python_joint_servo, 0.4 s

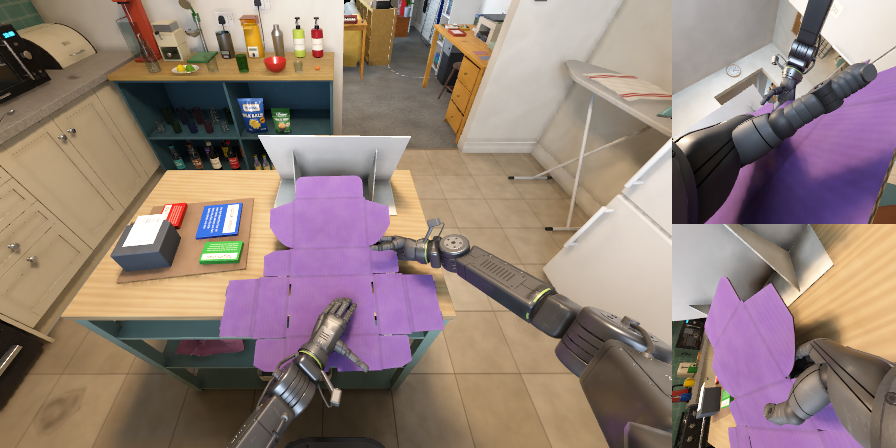R joints 43 38 -65 69 136 -35 31, 572 -97 938, -9 100 -1, 78 7 -63, 46, tips 12 11 104, 19 72 105, 4 67 105, -10 68 102, -23 70 92. L joints -17 9 -33 102 -29 -9 28, 398 -21 842, 54 -31 -78, -68 39 -62, 77, tips 103 -4 29, 18 -92 103, 3 -95 103, -11 -94 101, -25 -88 85. Torso joints 822. Base. Head 0 47. Camera 131 -1 1492, 68 0 -73, 0 -100 0
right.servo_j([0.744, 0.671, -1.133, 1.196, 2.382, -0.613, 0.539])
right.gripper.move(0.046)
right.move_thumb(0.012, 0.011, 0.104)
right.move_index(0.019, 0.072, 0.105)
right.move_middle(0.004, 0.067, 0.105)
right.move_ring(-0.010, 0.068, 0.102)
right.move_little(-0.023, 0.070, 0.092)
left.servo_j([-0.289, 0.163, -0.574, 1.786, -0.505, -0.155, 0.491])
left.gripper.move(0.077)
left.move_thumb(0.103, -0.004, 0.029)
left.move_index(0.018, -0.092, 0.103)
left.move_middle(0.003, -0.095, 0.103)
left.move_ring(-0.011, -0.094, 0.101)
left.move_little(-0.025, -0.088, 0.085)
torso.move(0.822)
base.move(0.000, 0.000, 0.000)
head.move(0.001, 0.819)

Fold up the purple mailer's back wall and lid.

right.servo_j([0.599, 0.629, -0.921, 1.153, 2.452, -0.821, 0.082])
right.gripper.move(0.031)
right.move_index(0.017, 0.062, 0.105)
left.servo_j([-0.267, 0.171, -0.591, 1.771, -0.489, -0.185, 0.497])
left.gripper.move(0.062)
left.move_thumb(0.103, -0.003, 0.028)
left.move_index(0.018, -0.089, 0.104)
left.move_middle(0.003, -0.088, 0.105)
left.move_ring(-0.011, -0.089, 0.103)
left.move_little(-0.024, -0.088, 0.086)
